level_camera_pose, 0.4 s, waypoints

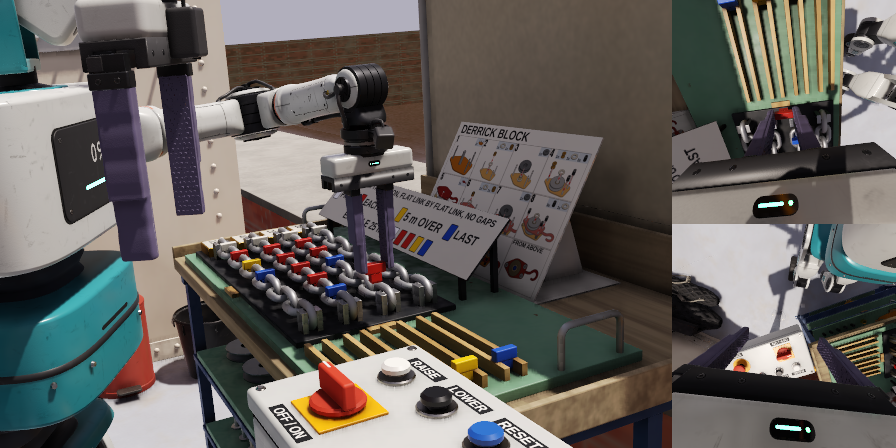R -143 126 572, 0 100 0, 7 0 100, 128. L 32 323 1072, 0 100 0, -91 0 -41, 33. Base. Camera 454, -2 24 97, 100 8 0
R464531393500600500507500600128 L508581518500600500409500459033 B500500500

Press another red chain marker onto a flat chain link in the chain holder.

L502581554500600500409500459023
